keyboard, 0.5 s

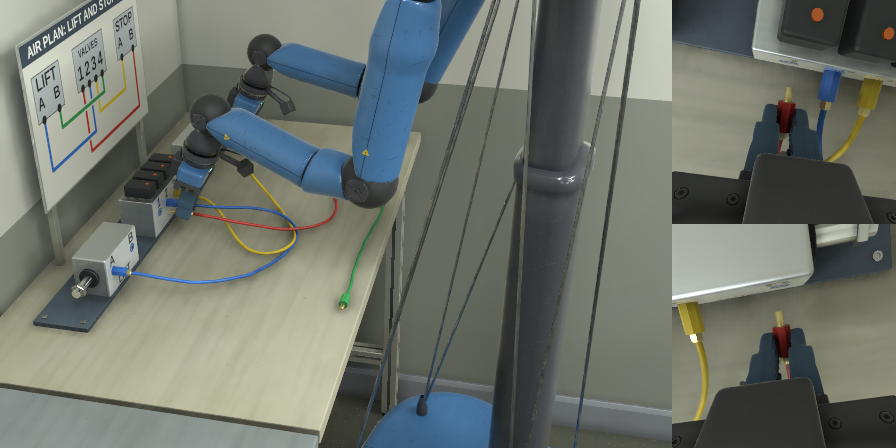R -220 863 1881, -32 94 9, 21 -2 98, 14. L -290 862 1562, -30 94 16, 21 -10 97, 14. Base. Camera 925, 0 50 87, 100 0 0

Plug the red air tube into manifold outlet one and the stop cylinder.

R> a12 f1 w7 x14 L> a13 f2 s2 x14
